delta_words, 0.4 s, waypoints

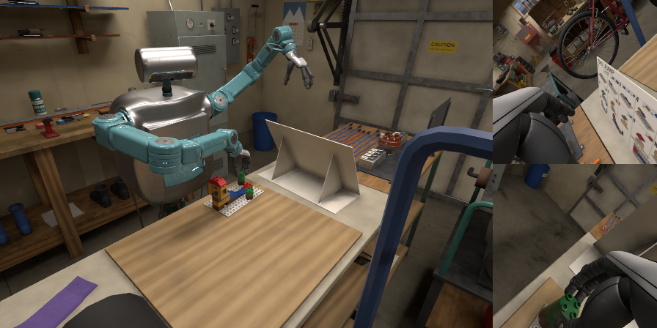R -18 581 1074, 1 100 1, 61 -1 80, 31, tips 15 23 124, 24 69 125, 6 69 125. L 221 250 1277, 0 100 0, -73 0 68, 96, tips 15 12 123, 21 -106 124, 4 -106 125. Base. Camera 657, 0 45 89, 100 -1 0

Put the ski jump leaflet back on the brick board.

R up 7 tipaway 0 open 1t500502500i500501500m500501500 L right 0 tipaway 0 B500500500
